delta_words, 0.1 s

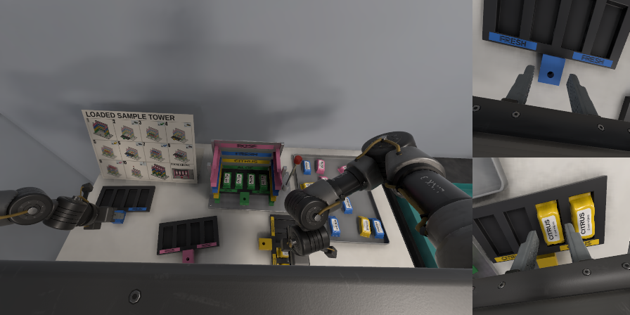R 180 724 109, -1 100 0, -5 0 -100, 40. L -456 722 227, 1 96 26, 100 -1 0, 50. Base. Head 1 56. Camera 771, 0 83 56, 100 0 0

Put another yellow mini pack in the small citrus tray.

R right 8 up 14 away 12 ccw 2 tipright 1 open 3 L right 0
